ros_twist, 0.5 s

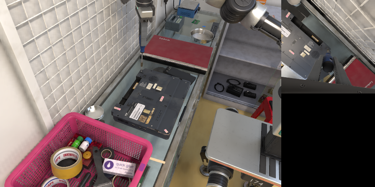R 698 4 210, -1 0 -100, 57 -82 0, 31. Camera 364 818 724, 27 -67 -69, -91 -41 3

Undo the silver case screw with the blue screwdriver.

twist: {linear: {x: -0.002, y: -0.001, z: 0.000}, angular: {x: 0.01, y: -0.01, z: 1.99}}
gripper: {position: 0.000}
